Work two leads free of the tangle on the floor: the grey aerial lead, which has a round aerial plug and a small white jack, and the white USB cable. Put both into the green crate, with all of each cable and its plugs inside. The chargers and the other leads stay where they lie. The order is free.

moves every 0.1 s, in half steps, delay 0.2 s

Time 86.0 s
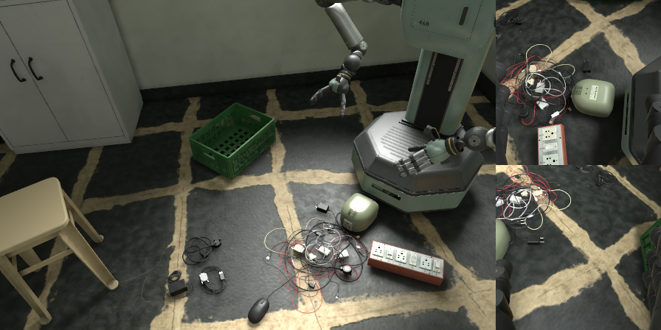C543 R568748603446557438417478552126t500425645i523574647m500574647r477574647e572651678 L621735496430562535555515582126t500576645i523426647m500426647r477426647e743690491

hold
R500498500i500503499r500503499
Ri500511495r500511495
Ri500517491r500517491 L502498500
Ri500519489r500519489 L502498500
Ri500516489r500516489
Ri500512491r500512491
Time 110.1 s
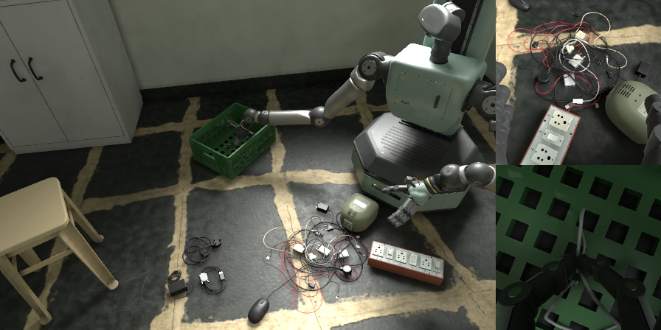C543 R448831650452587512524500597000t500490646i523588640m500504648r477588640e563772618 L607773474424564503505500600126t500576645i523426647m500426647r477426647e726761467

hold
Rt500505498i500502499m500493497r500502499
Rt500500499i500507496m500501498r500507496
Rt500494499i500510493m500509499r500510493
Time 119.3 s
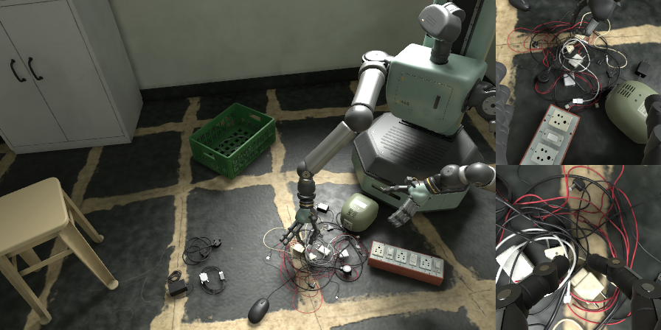C543 R531826474495580440405478479016t500482645i523603629m500516646r477603629e583709527 L607773474423564503505500600126t500576645i523426647m500426647r477426647e726761467

hold
hold
R500506502501496494500
R502516502504490488500
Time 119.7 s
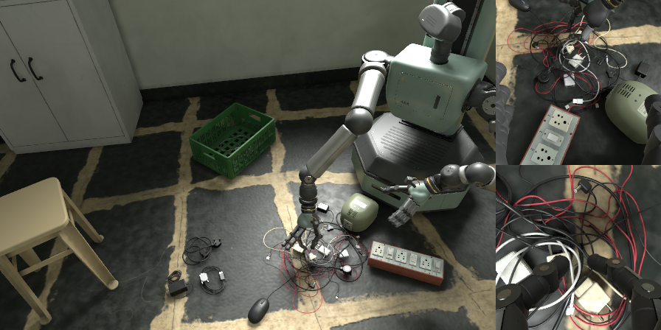C543 R532828472495580441405478478016t500482645i523603629m500516646r477603629e583712528 L607773474423564503505500600126t500576645i523426647m500426647r477426647e726761467

R501526504504486484500
R501526504504486482500
R501524506504488484500
R501518504503492490500e474542527
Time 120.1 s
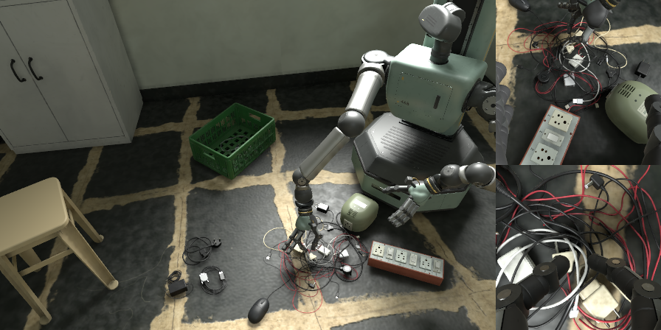C543 R532832472506582443405487470016t500482645i523603629m500516646r477603629e577717531 L607773474423564503505500600126t500576645i523426647m500426647r477426647e726761467

R502516502e494536513
R502516500e497532510
R502518500e495528509
R500518500e497526510
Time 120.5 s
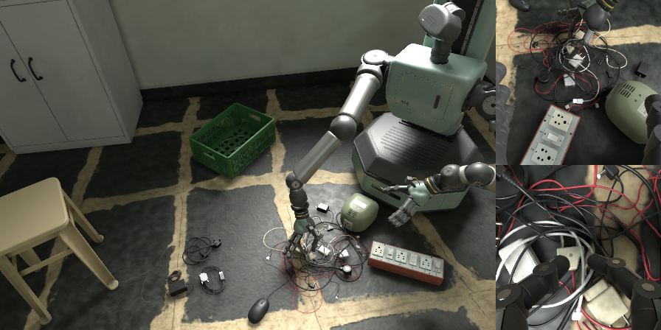C543 R533837473514582445406493466016t500482645i523603629m500516646r477603629e571726536 L607773474423564503505500600126t500576645i523426647m500426647r477426647e726761467

R500510500e497520506
hold
hold
hold
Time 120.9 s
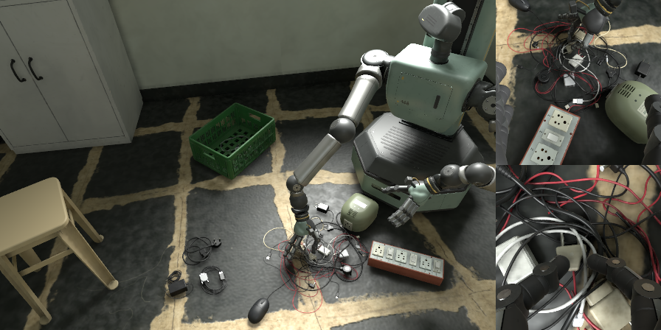C543 R533840473514582445406493466016t500482645i523603629m500516646r477603629e571730538 L607773474423564503505500600126t500576645i523426647m500426647r477426647e726761467

Rt500502500m500499500
Rt500505500m500495500
hold
Rt500505500m500495500
Rt500505500m500495500
Rt500505500m500495500
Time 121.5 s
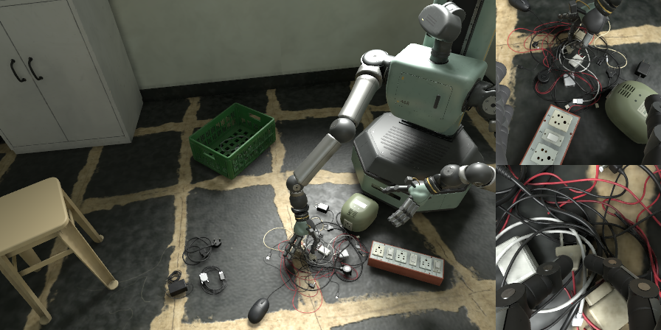C543 R533840473514582445406493466008t500486645i523603629m500512647r477603629e571730538 L607773474423564503505500600126t500576645i523426647m500426647r477426647e726761467

Rt500505500m500495500
Rt500505500m500495500
Rt500505500m500495500
Rt500505500m500494500
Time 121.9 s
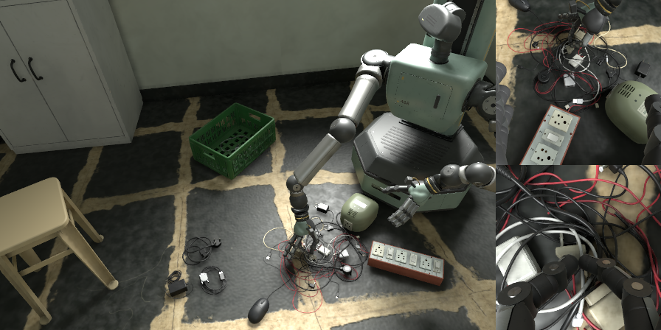C543 R533840473514582445406493466000t500491645i523603629m500507647r477603629e571730538 L607773474423564503505500600126t500576645i523426647m500426647r477426647e726761467

Rm500495499
Rt500506498i500499501m500491496r500499501
Rt500510496i500496503m500485493r500496503
Rt500512494i500493506m500482491r500493506
Ri500494505r500494505
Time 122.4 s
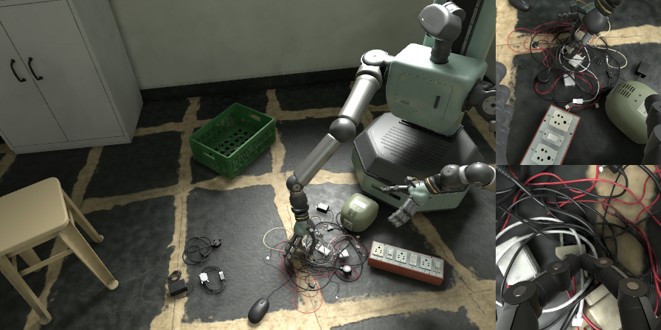C543 R533840473514582445406493466000t500493646i523602630m500506648r477602630e571730538 L607773474423564503505500600126t500576645i523426647m500426647r477426647e726761467

Ri500494505r500494505
R497486508t500510495i500494505r500494505
R494470515i500494505r500494505
R494460517
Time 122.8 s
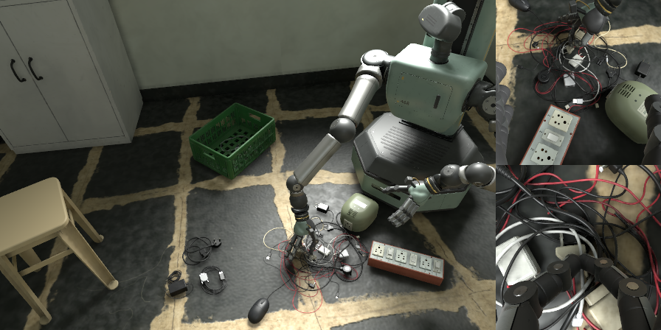C543 R533840473514582445406493466000t500494646i523595636m500506648r477595636e571730538 L607773474423564503505500600126t500576645i523426647m500426647r477426647e726761467

R498462516i500497502r500497502
R500462514501500504500
R505462509501500506500t500500499i500503498m500498498r500503498
R505474505t500499499i500509494r500509494
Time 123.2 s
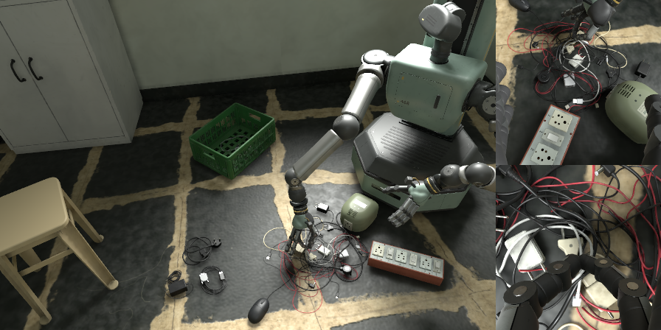C543 R531832477513582445406492466000t500494646i523588641m500506648r477588641e574724534 L607773474423564503505500600126t500576645i523426647m500426647r477426647e726761467

R501490504500500502500i500511492m500498499r500511492
Rt500503498i500509493m500494497r500509493
R500498500t500504498i500505496m500493497r500505496
Ri500501499r500501499
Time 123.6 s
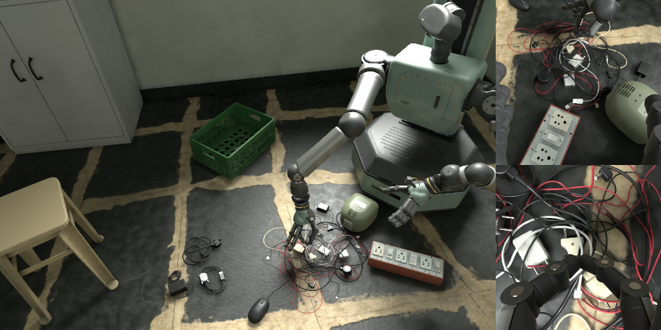C543 R532828478511583445406490466000t500492645i523595636m500507648r477595636e578718531 L607773474423564503505500600126t500576645i523426647m500426647r477426647e726761467

hold
R500500500i500499500r500499500
R500502500
hold
hold
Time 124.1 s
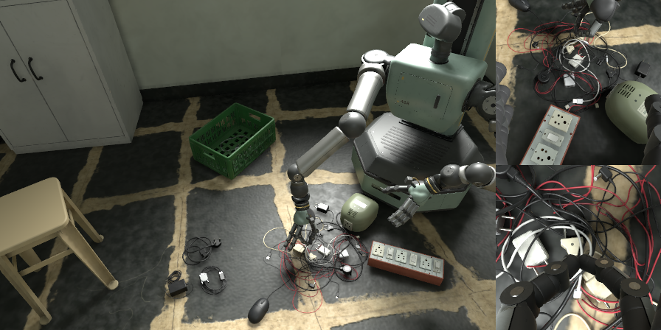C543 R532828478511583445407490466000t500493645i523594636m500507647r477594636e578719531 L607773474423564503505500600126t500576645i523426647m500426647r477426647e726761467

Rt500503498i500504497m500494497r500504497
hold
R500502498t500502499m500496498
R501514492500500498500t500496499i500504497m500502499r500504497
R502524486499500496500t500490500i500504497m500509500r500504497
